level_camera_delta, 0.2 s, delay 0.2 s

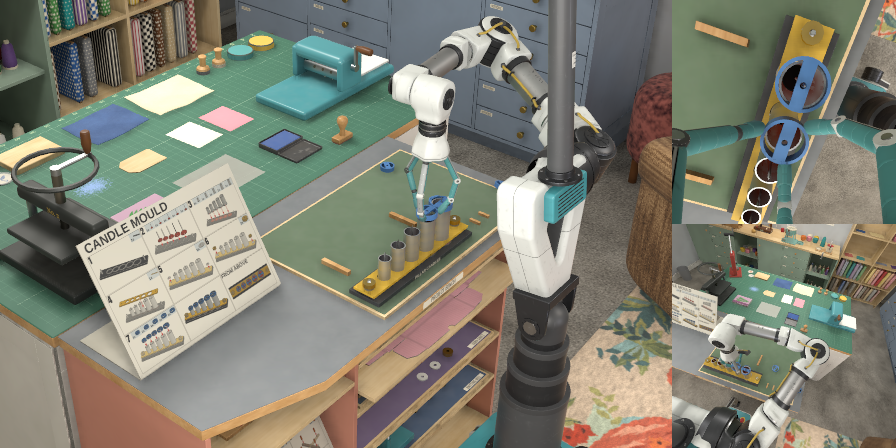R 215 1278 1994, 0 100 -1, 63 -1 -78, 45, tips 0 -28 199, 26 15 199, -25 15 199. Base. Camera 2275, 0 55 83, 100 -1 0

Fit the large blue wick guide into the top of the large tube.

R500516501500500500486t500506499i492495498m509496498 B500500500
